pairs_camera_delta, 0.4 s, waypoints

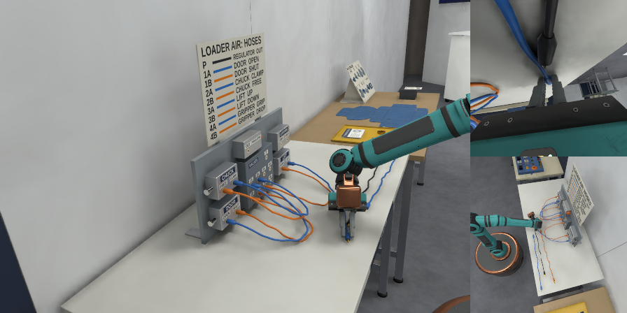R 337 230 1087, -10 92 -38, 97 0 -23, 14. Camera 650, -8 -93 -36

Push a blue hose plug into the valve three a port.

position x=-2 y=-16 z=-5 rotation rx=+0.2 ry=+2.4 rz=+0.8 grip=-14
